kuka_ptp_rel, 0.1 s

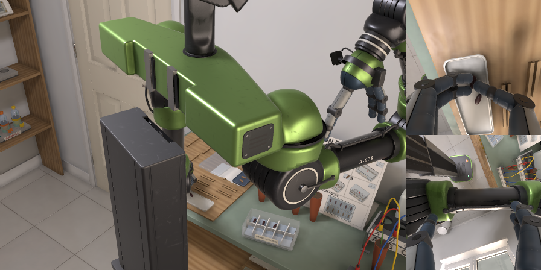R joints 4 80 131 3 109 -2, 245 -235 1645, 0 0 -100, 100 0 0, 126, tips 0 -75 146, 12 74 147, -12 74 147. L joints 66 6 69 41 -60 102, 312 590 866, 0 0 -100, 100 9 0, 1, tips 0 9 129, 12 -9 131, -12 -9 131. Torso joints 842. Base. Camera -432 -760 2128, 45 72 -54, 85 -53 0

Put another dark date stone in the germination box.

L: PTP_REL {A1 0.05, A2 -0.33, A3 1.47, A4 -0.38, A5 -0.91, A6 0.78}
L: GRIP(0.0)
